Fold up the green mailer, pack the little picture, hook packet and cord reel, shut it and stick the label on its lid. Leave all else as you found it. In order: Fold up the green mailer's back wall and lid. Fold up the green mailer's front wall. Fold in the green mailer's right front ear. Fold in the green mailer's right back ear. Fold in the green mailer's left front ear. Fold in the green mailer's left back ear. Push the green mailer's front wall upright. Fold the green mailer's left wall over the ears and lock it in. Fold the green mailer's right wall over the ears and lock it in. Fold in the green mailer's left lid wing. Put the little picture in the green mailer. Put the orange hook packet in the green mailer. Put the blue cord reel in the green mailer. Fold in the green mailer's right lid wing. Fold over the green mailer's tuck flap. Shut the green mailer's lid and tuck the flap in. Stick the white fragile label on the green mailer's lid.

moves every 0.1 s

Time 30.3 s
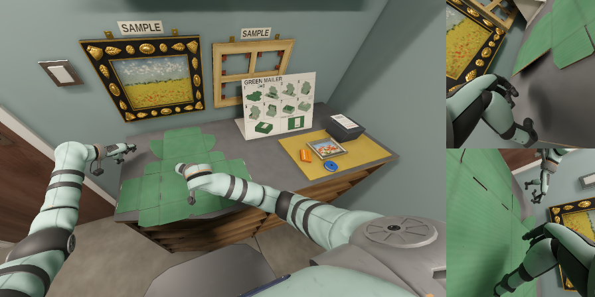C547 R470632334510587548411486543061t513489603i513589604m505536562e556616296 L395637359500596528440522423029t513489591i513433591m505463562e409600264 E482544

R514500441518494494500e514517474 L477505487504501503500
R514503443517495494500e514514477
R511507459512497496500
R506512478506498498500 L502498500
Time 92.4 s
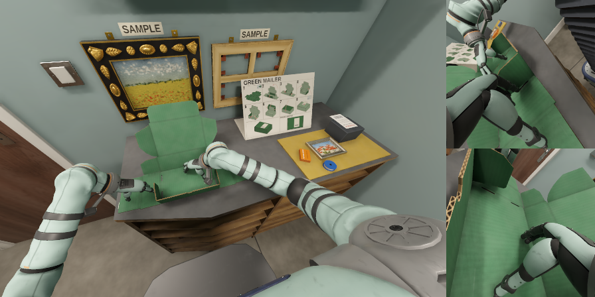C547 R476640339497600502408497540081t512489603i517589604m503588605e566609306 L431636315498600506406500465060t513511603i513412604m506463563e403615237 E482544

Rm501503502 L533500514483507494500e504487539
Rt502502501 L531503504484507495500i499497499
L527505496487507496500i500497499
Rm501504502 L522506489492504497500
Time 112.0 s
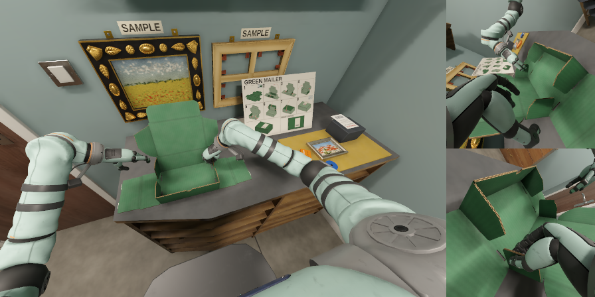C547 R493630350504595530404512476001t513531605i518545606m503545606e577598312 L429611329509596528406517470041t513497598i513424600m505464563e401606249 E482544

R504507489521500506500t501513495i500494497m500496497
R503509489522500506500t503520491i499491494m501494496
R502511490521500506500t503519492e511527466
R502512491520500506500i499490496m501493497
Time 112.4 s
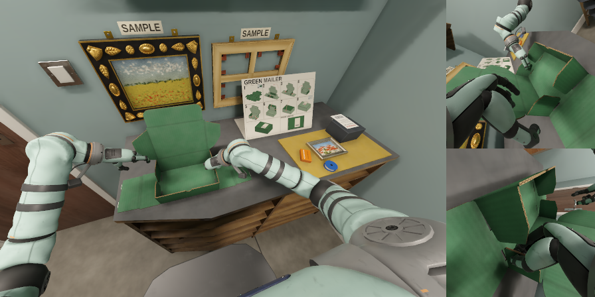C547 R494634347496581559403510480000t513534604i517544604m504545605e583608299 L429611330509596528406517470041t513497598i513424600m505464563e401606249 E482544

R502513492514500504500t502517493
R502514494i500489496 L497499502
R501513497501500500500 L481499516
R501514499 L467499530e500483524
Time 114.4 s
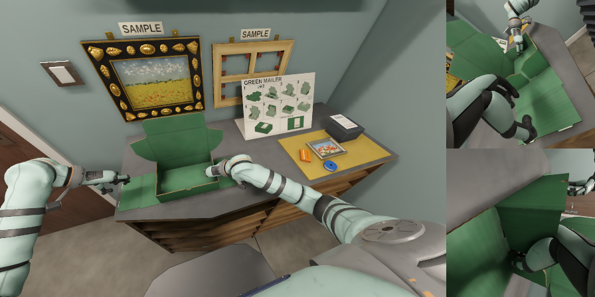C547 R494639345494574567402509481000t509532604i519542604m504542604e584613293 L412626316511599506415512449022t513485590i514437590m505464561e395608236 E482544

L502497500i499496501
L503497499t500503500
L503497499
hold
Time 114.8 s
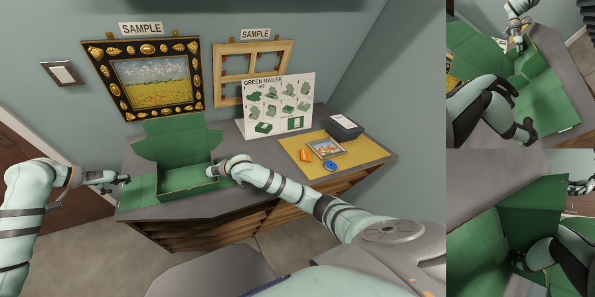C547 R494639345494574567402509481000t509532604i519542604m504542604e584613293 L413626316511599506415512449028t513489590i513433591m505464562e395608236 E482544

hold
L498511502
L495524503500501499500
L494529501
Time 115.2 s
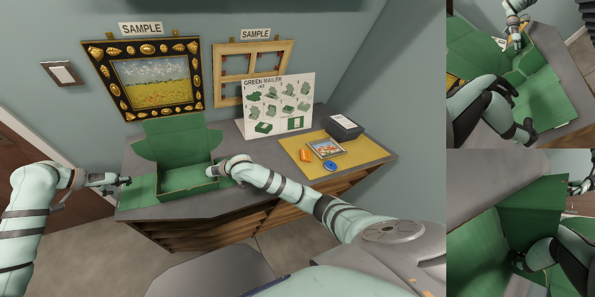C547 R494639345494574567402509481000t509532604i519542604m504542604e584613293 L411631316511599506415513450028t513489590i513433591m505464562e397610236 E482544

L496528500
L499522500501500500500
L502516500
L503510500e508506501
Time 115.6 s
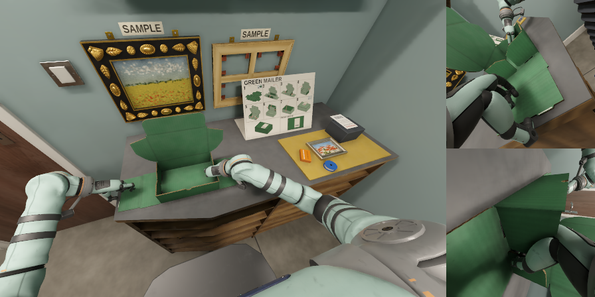C547 R494639345494574567402509481000t509532604i519542604m504542604e584613293 L410642316512599507414514450028t513489590i513433591m505464562e401613235 E482544

L504505501
L505501502
L507501502
L508501502
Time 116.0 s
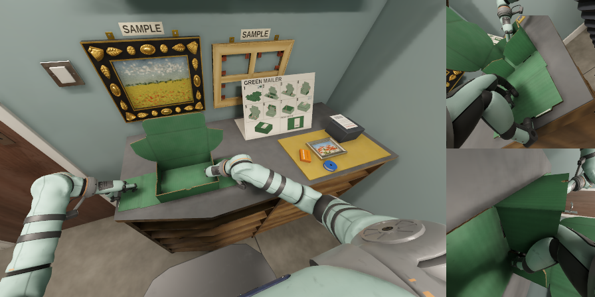C547 R494639346494574567402509481000t509532604i519542604m504542604e584613293 L412643317512599507414514450028t513489590i513433591m505464562e402614236 E482544

L509501502
L508501503
Lt502498500
L506500502t502497500
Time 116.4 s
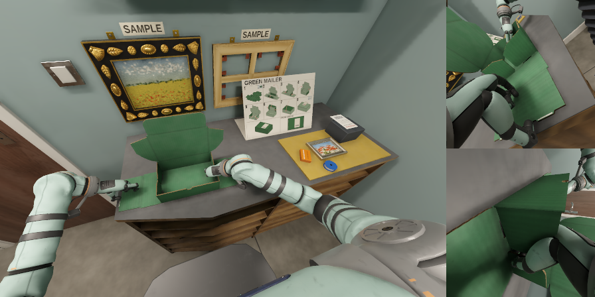C547 R494639346494574567402509481000t509531604i519541604m504542604e585613294 L413642317511599507414513450031t512492591i513433591m505464562e403614237 E482544

L505499501t502496499
L505498501t502495499
L505496502
L506495502t502494498
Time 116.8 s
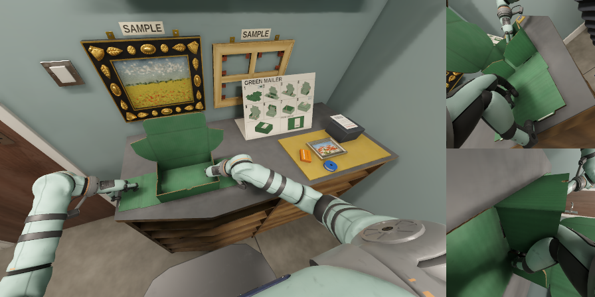C547 R495639346494574567402509481000t509531604i519541604m504542604e585613293 L413642317511599507414513450031t512492592i513433591m505464562e403614236 E482544

L506493502
L507492502t502493497
L508491502t502493497
L509488502t502493496
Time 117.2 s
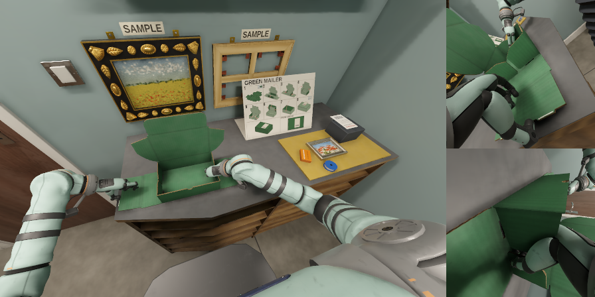C547 R495639346494574567402509481000t509530604i519540604m504541604e585613293 L414639317512599507414513450030t513491592i513433591m505464562e402613236 E482544

L511484503t501493496
R502509500 L515481505
L518481506
L521482506
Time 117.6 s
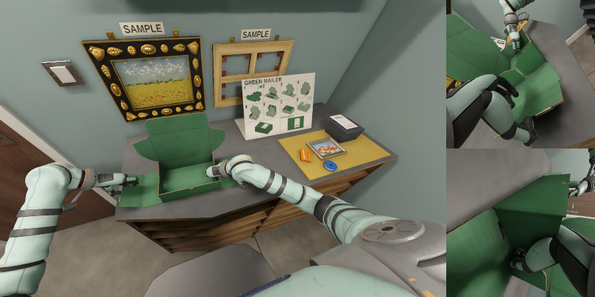C547 R495639346494573568402510481000t510529605i518540603m504540603e585613293 L417632318511599507414513450027t514488590i513433591m505464562e400611238 E482544

L522486506e504501507
L516494505
Lt500500499
L503502502
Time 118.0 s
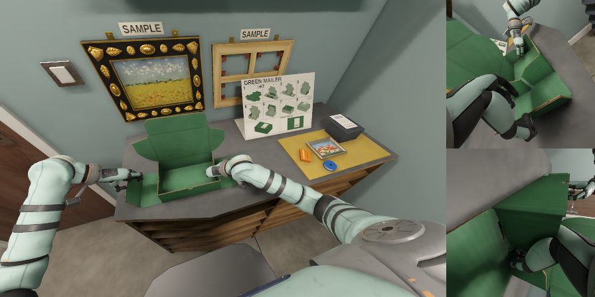C547 R494639346494573568402509481000t510530605i518540603m504540603e584613293 L422627319511599507414513450023t514483589i513433591m505464562e400611240 E482544

Lt499502500
Lt499503500
Lt498503500
Lt498504500
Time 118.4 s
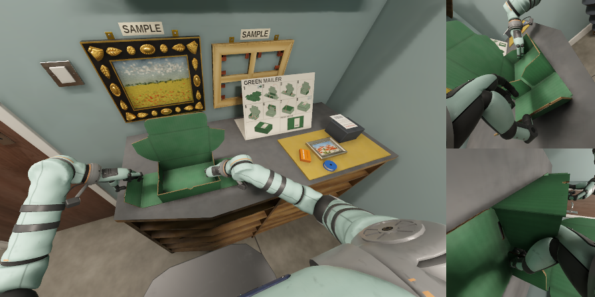C547 R494639346494573568402509481000t510530605i518540603m504540603e585613293 L422627320512599507414514450025t514486589i513433591m505464562e400611240 E482544

Lt498504500
hold
Lt499502500
hold
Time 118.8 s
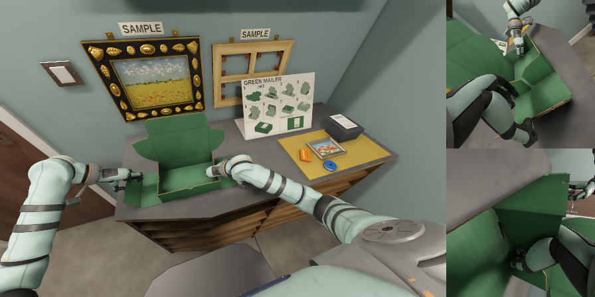C547 R494639346494573568402509481000t510530605i518540603m504540603e585613293 L422627319511599507414513450029t513489590i513433591m505464562e400611240 E482544

hold
hold
hold
L490506495499505500500
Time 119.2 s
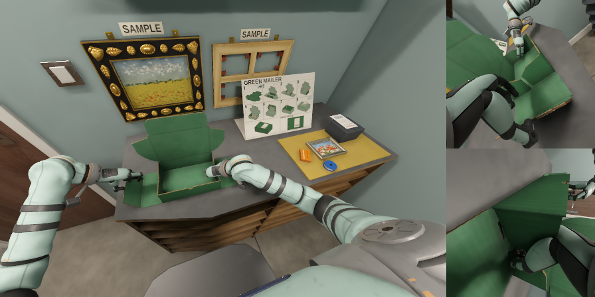C547 R494639346494573568402509481000t510530605i518540603m504540603e585613293 L422627319511599507414513450030t513491591i513433591m505464562e400611240 E482544

L479512490499509501500t500499499
L478517492500506501500
L484522495500502500500t501499500
L494524498e509509498
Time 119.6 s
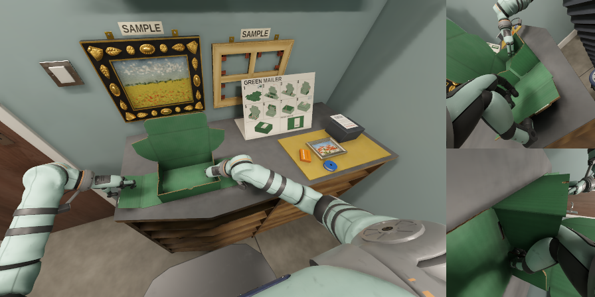C547 R494639345494574567402509481000t510530605i518540603m504540603e585613293 L413635316511599505410513458028t513489590i513433591m505464562e398610237 E482544

L502521500e512510500
L509512502
L514502504
L515494504
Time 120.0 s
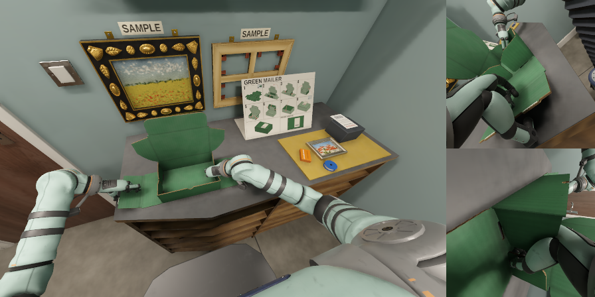C547 R494639345494574567402509481000t510530605i518540603m504540603e584613293 L416641316511599505410513457028t513489591i513433591m505464562e402613237 E482544

L515486504
L517475505
L520467506
L527462507e496491514
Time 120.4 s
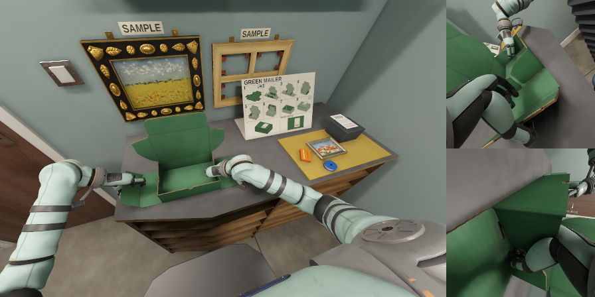C547 R494639345494574567402509481000t510530605i518540603m504540603e585613293 L423632318511599505410512457028t513489591i513433591m505464562e401611240 E482544

L534461509e500491520
L541466512e505493523
L546474513e511495525
L547485513e517499523
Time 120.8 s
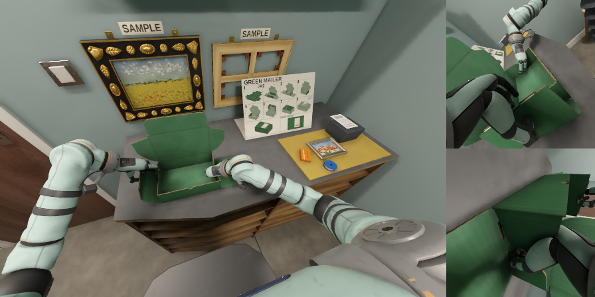C547 R494639345494574567402509481000t510530605i518540603m504540603e585613293 L440617323511599505410512457028t513489591i513433591m505464562e403608250 E482544

L545494512e521502520
L528499508
L506500502t500499499
L481498495
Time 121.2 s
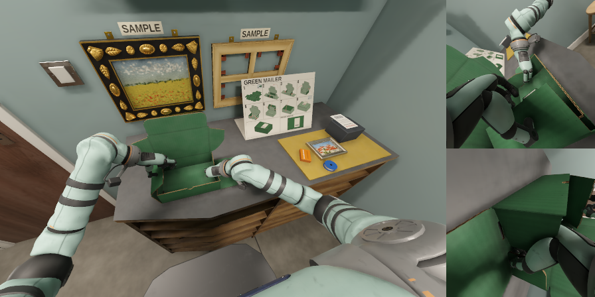C547 R494639345494574567402509481000t510530605i518540603m504540603e584613293 L452616326511599505410512457028t513489591i513433591m505463563e408608255 E482544

L464497490
L459499488e480496483
L460498490t499503501i500497501e483496484
L460489493501503497500t501509506i499491507e481491489
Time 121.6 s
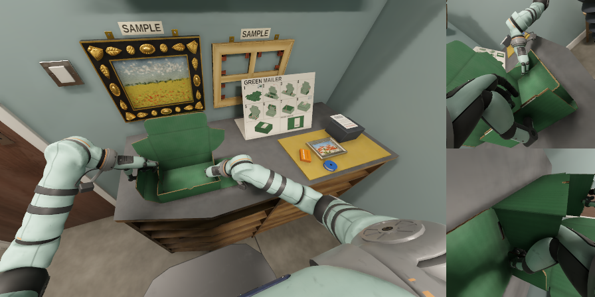C547 R494639345494574567402509481000t510530605i518540603m504540603e585613293 L435615322511599505410513457028t513489590i513432591m505464563e400606248 E482544

L459481494502505494500t500510508i500493507e479485493
L457483494503506493500t500507507i500494506e481485492
L455491492503506492500e484487492
L458507492502506492500e491495491
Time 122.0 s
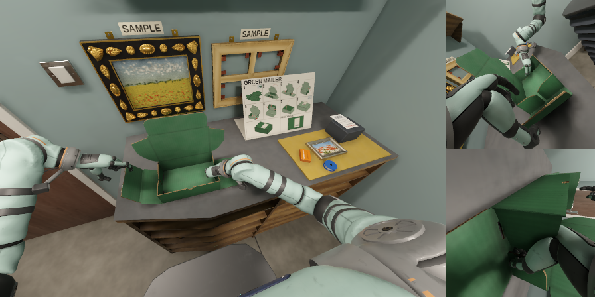C547 R494639345494574567402509481000t510530605i518540603m504540603e584613293 L416609319523597508409524466042t513498598i513424599m505464563e391601244 E482544

L465519493502506493500
L480515496
L495505499501501500500
L501500500
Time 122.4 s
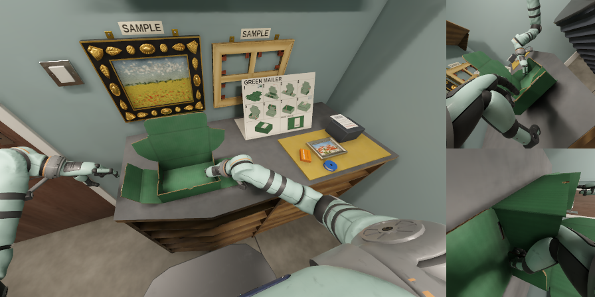C547 R495639345494574567402509481000t510530605i518540603m504540603e585613293 L407615317530595509409531472042t513498599i513424599m505464563e391600243 E482544

hold
hold
Lt500501501i501498502m500500503
Lt500505503i502494504m499498517
Lt502509505i504490505m498481536
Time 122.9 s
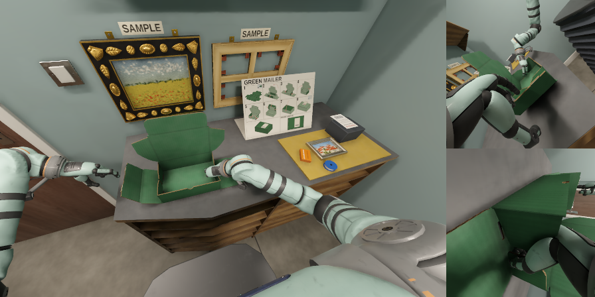C547 R494639345494574567402509481000t510530605i518540603m504540603e585613293 L407615317530595510409531472044t513499600i513421601m505464567e391601243 E482544

Lt500511503i504492503m498454538
Lt501508501i503497502m499454526
Lt499504500i502498500m500464509
Lm500482500
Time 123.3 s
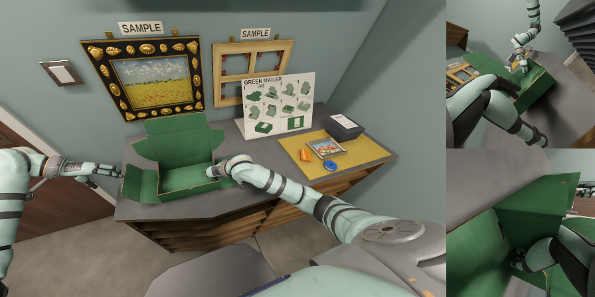C547 R494639345494574567402509481000t510530605i518540603m504540603e585613293 L407615317530595509409531472081t514510603i517412605m503419606e391601243 E482544

hold
hold
L494501499499502500500t500497501i500504501m500504500
L489504498499503500500t500491501i500509500m500511500
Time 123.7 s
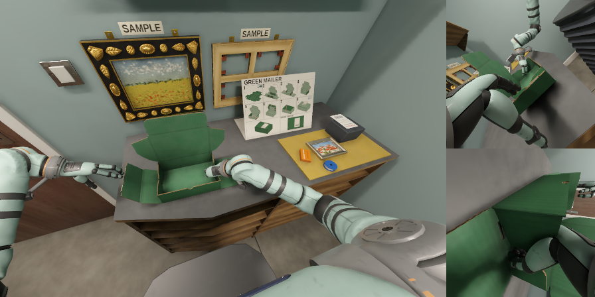C547 R494639345494574567402509481000t510530605i518540603m504540603e584613293 L406615316530595509409531473081t513510603i518414605m503411605e390600243 E482544

L498513500500502500500t500486501i500511500m500512500
L512522503t500486500m500512500
L519527505i500502499m500505500
L520525506500500500500i500504500m500505500
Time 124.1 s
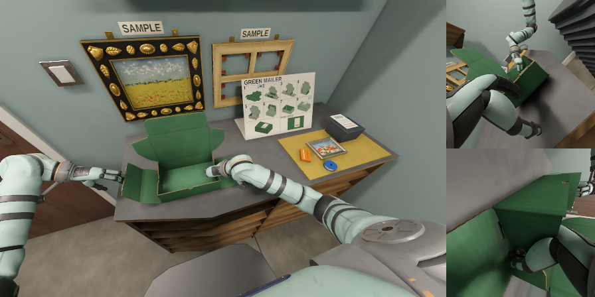C547 R494639345494574567402509481000t510530605i518540603m504540603e585613293 L408623317530595508409531474059t513496604i518424605m503424605e394604243 E482544

L524510507501500497500t500492500i500507500m500503500
L527494507502500493500t500499500i500503500e514510505
L529486508503500491500
L530484508503500490500
